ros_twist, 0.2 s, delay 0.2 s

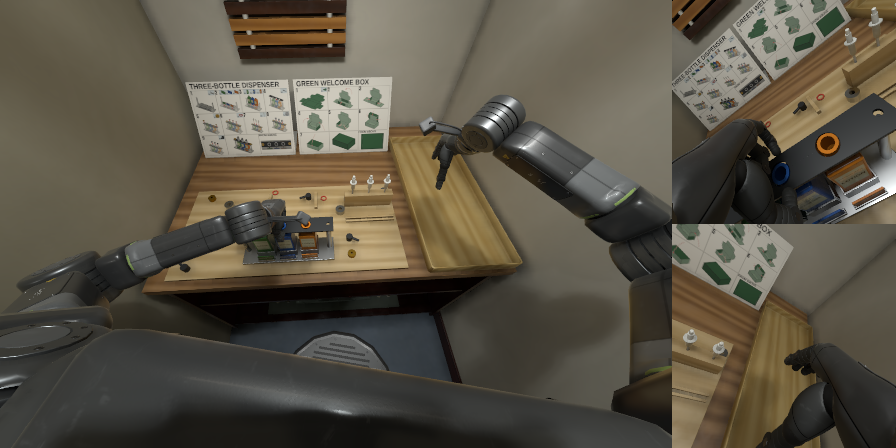R 570 -195 273, 0 0 -100, 100 -5 0, 96, tips 15 -12 123, 21 106 124, 4 106 125, -13 107 122, -28 104 102. L 404 216 148, 6 -3 -100, -98 -20 -6, 27, tips 16 -18 107, 16 -76 107, 7 -45 63, -10 -43 56, -22 -42 51. Base. Camera 65 11 690, 56 8 -82, 15 -99 0

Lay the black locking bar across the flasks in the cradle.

right_twist: {linear: {x: 0.000, y: 0.000, z: 0.000}, angular: {x: 0.00, y: 0.00, z: 0.00}}
right_gripper: {position: 0.096}
right_thumb: {thumb_x: 0.000, thumb_y: 0.000, thumb_z: 0.000}
right_index: {index_x: 0.000, index_y: 0.000, index_z: 0.000}
right_middle: {middle_x: 0.000, middle_y: 0.000, middle_z: 0.000}
right_ring: {ring_x: 0.000, ring_y: 0.000, ring_z: 0.000}
right_little: {little_x: 0.000, little_y: 0.000, little_z: 0.000}
left_twist: {linear: {x: 0.000, y: 0.000, z: -0.022}, angular: {x: 0.00, y: 0.00, z: 0.00}}
left_gripper: {position: 0.012}
left_thumb: {thumb_x: 0.000, thumb_y: 0.000, thumb_z: 0.000}
left_index: {index_x: 0.000, index_y: 0.000, index_z: 0.000}
left_middle: {middle_x: 0.000, middle_y: 0.000, middle_z: 0.000}
left_ring: {ring_x: 0.000, ring_y: 0.000, ring_z: 0.000}
left_little: {little_x: 0.000, little_y: 0.000, little_z: 0.000}
cmd_vel: {linear: {x: 0.000, y: 0.000}, angular: {z: 0.00}}
